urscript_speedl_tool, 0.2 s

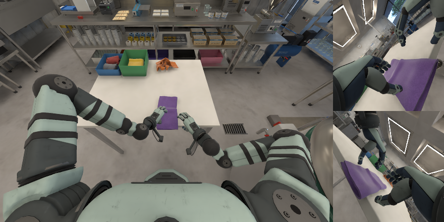R 83 548 293, -34 75 57, -37 -66 65, 55, tips 12 5 104, 18 73 105, 3 74 105, -11 74 102. L -20 552 330, 22 89 39, -41 45 -79, 56, tips 13 -5 105, 17 -73 106, 3 -73 105, -11 -74 102. Base. Head 0 56. Camera 1408, 0 83 56, 100 0 0

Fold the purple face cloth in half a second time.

speedl(in_tool([0.036, -0.007, 0.011, -0.07, -0.03, -0.02]), a=5) # right
rq_move(80) # right
set_thumb([0.000, 0.000, 0.000]) # right
set_index([0.000, 0.000, 0.000]) # right
set_middle([0.000, 0.000, 0.000]) # right
set_ring([0.000, 0.000, 0.000]) # right
speedl(in_tool([0.007, 0.038, -0.025, 0.20, 0.00, 0.07]), a=5) # left
rq_move(79) # left
set_thumb([0.000, 0.000, 0.000]) # left
set_index([0.000, 0.000, 0.000]) # left
set_middle([0.000, 0.000, 0.000]) # left
set_ring([0.000, 0.000, 0.000]) # left
set_base([0.000, 0.000, 0.00])
set_head([0.00, 0.00])
